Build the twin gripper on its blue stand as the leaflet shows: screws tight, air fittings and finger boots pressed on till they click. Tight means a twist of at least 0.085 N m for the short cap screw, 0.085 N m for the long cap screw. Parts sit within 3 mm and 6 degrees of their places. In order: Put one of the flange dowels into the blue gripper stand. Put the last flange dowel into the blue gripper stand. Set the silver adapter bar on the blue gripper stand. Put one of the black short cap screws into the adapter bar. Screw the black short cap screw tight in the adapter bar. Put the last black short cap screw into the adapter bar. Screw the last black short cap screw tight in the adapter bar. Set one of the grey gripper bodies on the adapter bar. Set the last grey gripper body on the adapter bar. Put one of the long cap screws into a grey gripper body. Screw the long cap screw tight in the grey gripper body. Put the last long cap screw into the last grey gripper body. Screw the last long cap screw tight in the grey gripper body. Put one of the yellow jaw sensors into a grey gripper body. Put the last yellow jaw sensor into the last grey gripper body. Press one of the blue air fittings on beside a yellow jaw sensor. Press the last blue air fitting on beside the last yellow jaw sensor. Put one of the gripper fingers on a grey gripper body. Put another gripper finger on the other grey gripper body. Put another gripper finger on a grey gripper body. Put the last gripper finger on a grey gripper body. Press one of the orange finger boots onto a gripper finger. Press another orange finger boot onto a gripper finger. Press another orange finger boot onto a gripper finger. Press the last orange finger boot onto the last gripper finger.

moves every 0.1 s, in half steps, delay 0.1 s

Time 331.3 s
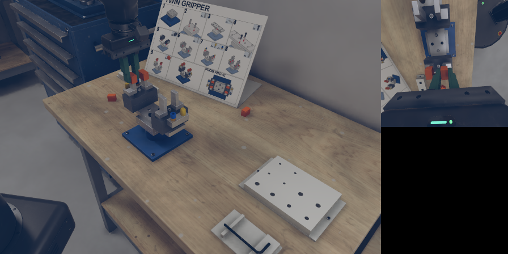C539 R456605424500600500426500433016e416485366

R500504498
R500510498
R498508498
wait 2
R498500498500500500515
R498500498500500500513
hold
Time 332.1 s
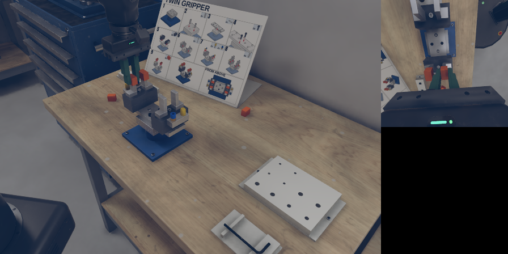C539 R456606424500600500426500433016e417485367

hold
hold
hold
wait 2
R500478500
R498460500
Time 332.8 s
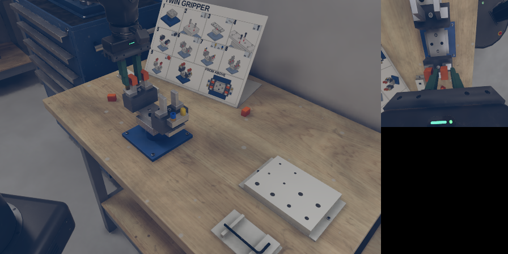C539 R456606424500600500426500433029e417485367

R491454507500494500500
R483460522500488500500
R470488542500482500500
R458520557500476500500
R455544562500470500500
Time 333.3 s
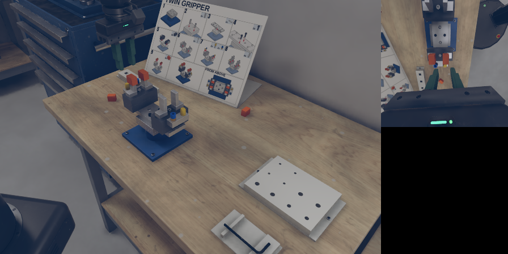C539 R452598431500600500434500425029e414484365

R455552560500466500500
R460556555500466500500
R462556551500466500500
R463558549502466500500
R465560547502466500500
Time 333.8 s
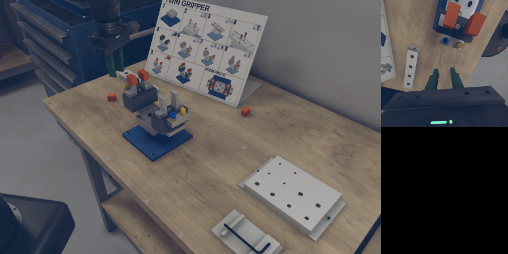C539 R440614447500600499461499408029e411493382

R465564547502466500500
R463568549502466500500
R465570547500468500500
R468570542500472500500
R477558531502482500500
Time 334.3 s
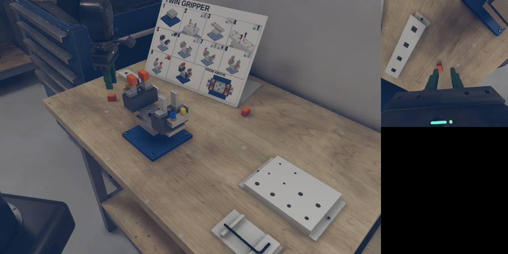C539 R430633461500600499492499400029e407507398

R488542516502490500500
R495520505
hold
hold
hold
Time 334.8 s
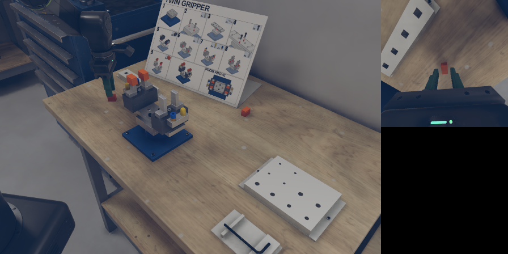C539 R428641464500600500499500400029e406515405

R500498498500498500500
hold
R500506498500502500500
R500522498500504500500
R500528498500504500500
R498524498
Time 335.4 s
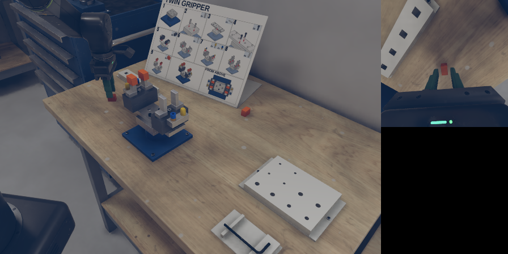C539 R428643464500600500499500400029e406516406

R498514498
R500506498
hold
hold
hold
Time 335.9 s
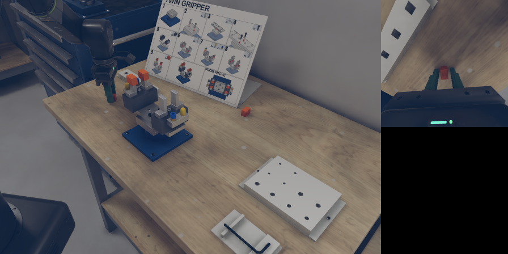C539 R428647464500600500498500400029e406518407

R498498498500500500471
hold
hold
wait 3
R500492498
R500478498
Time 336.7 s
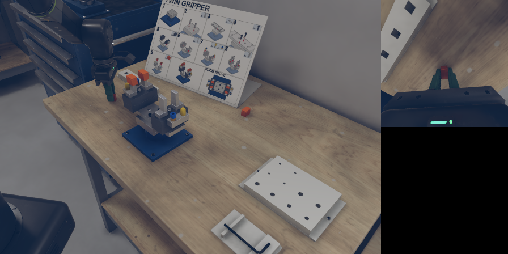C539 R428647464500600500498500400016e406518407

R500462498
R500452500
R500454498
R500464498
R500478498
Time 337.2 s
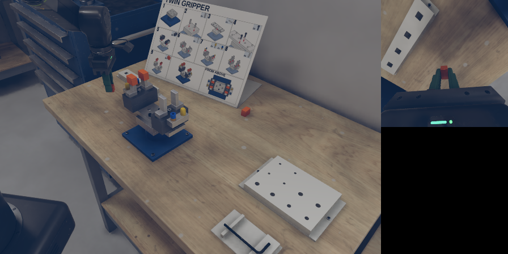C539 R428636464500600500498500400016e405513403

R500488500
hold
hold
hold
R501478496500502500500
R503454494500506500500
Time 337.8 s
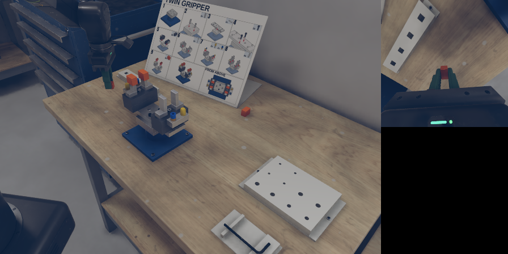C539 R428634464500600500498500400016e405511402

R510428487500512500500
R517410480500516500500
R529404468500520500500
R540410457500524500500
R550422449500526500500
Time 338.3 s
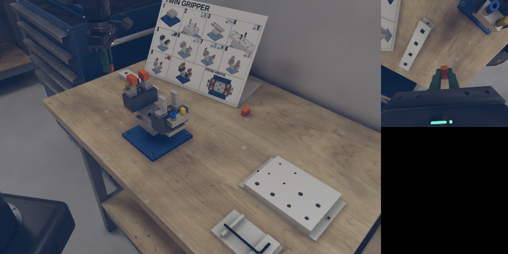C539 R432614460500600500485500401016e407500390

R557434440500526500500
R564446432500528500500
R569458427498528500500
R571468425498528500500
R573476426500528500500
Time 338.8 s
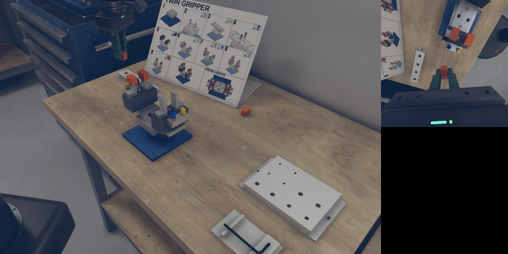C539 R448597443500600500460500408016e413488374

R574484424500528500500
R574490422498528498500
R574496422498526498500
R574504422500524500500
R574512424500520500500
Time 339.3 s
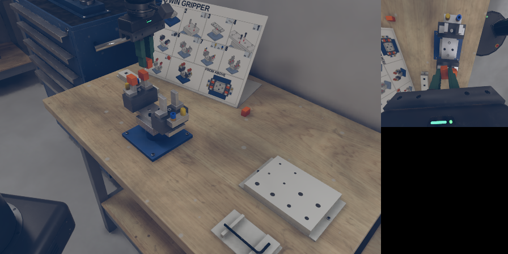C539 R469594422500600500437500422016e420484362

R567518429498518498500
R548522448498514498500
R529524468500508500500
R512514484
R503502494
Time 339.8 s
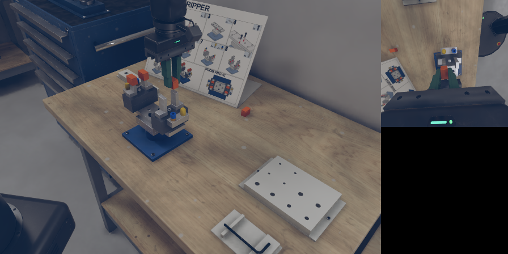C539 R485599406499600500426500433016e429484359

R498498498
hold
R498500500
R498504500
R498508500
R498512500
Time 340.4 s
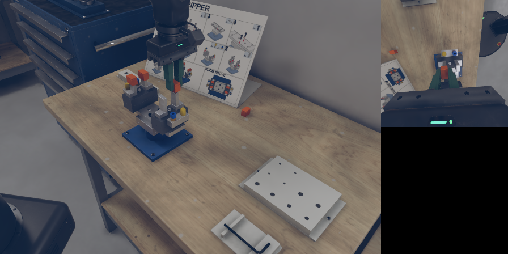C539 R486600406500600500426500433016e429485359

R496514497
hold
hold
R498498500
hold
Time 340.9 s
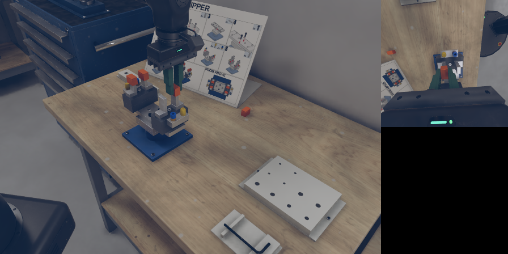C539 R486603406500600500426500433016e430486360

hold
R498498498
R498504498
R498512498
R498518498
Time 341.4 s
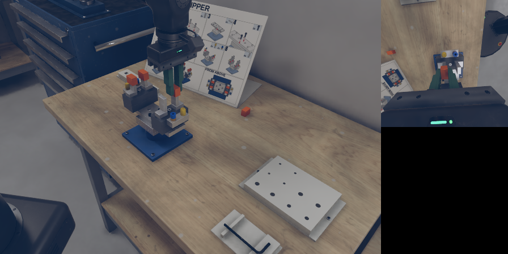C539 R486604406500600500426500433016e430486361

R498518498
R498514498
R498512498
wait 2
R498506498
R498500498
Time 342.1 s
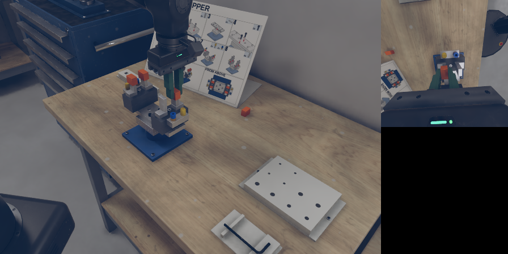C539 R486606406500600501426500433016e431487362

R498494498
R498488498
hold
hold
hold
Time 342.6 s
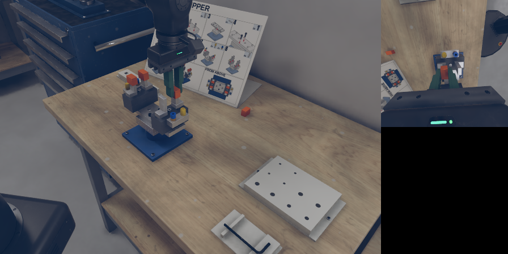C539 R486605406500600500426500433016e431486361

R498504498
R498508498
R498506498
hold
hold
R498500498500502498514
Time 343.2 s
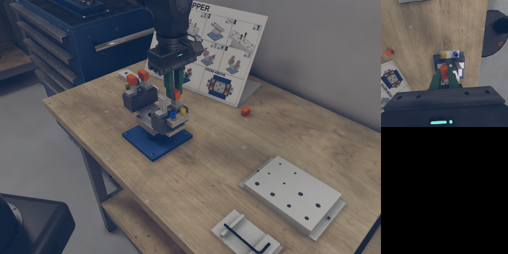C539 R486606406500600500426500433016e431487362

R498500498500502498510
hold
R498500498498500500500
hold
hold
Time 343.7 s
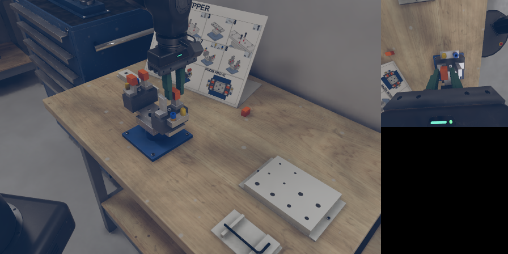C539 R486606406500600500425500433026e431487362

R498488498
R498470498
R498466498
hold
R498496500
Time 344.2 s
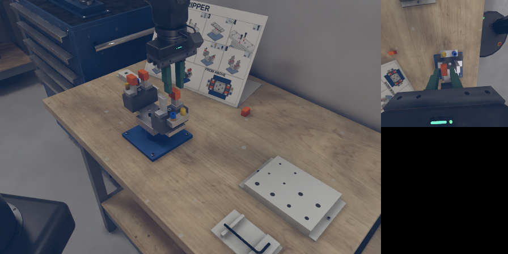C539 R486601405500600500425500433026e429485360

hold
hold
R502482502500500500514
R511470508500498500500
R530476518
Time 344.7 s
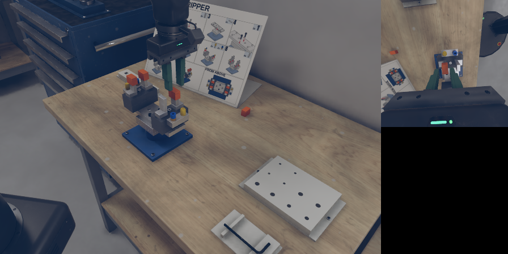C539 R486599406500600500426500433026e429485359

R550492533500498500500
R564514544500496500500
R570532548500496500500
R570544548502496500500
R568548546502494498500
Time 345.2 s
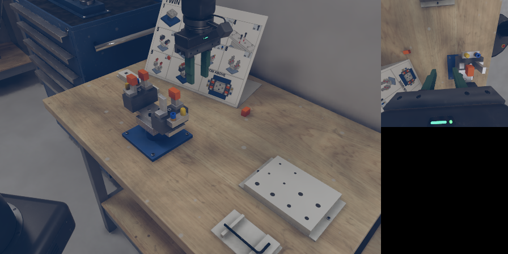C539 R503602417500600500428499431040e439493368

R564550544500494498500
R562552543500494498500
R562556543
R562558543502496500500
R561560541502494500500
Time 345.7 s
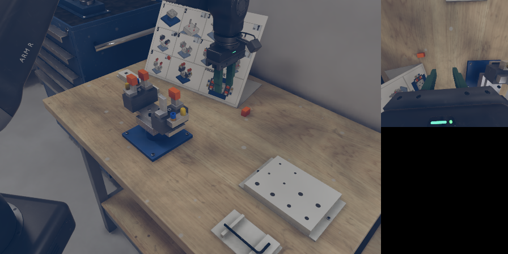C539 R521617430500600500431499427040e454512381

R559562541500494498500
R555562538500496498500
R548562533
R535550523502498498500
R518536513
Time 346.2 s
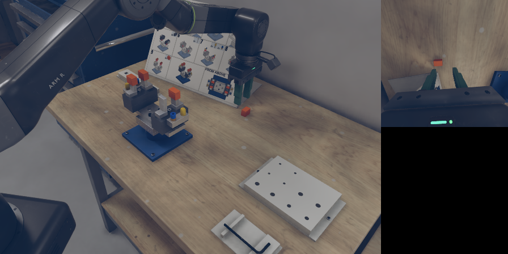C539 R537635441499600499434499425040e466538391

R505516505
hold
hold
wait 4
R498496500
hold
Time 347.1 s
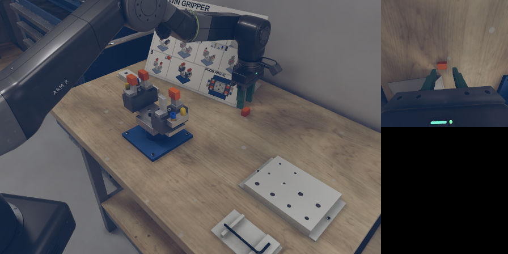C539 R538638442500600500435500424040e468544392

hold
hold
R504514499500506500500
R510528499500510500500
R508532499500508500500
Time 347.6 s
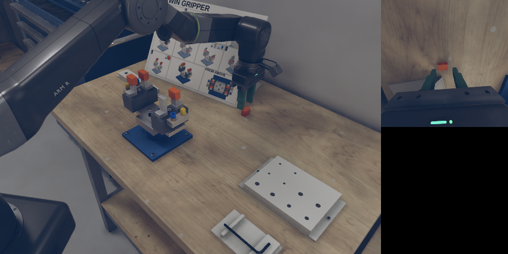C539 R539640442500600500432500426040e469545392

R502524498
R498518498
R498514498
R498508500
hold
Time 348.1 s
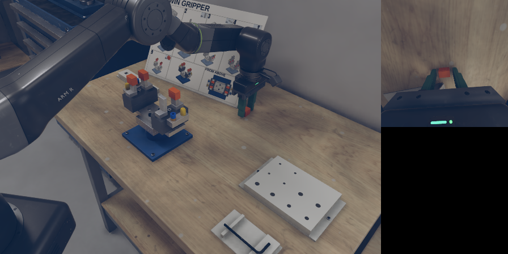C539 R540647442500600500431500428040e470551393

hold
hold
R498496498500500500460
hold
hold
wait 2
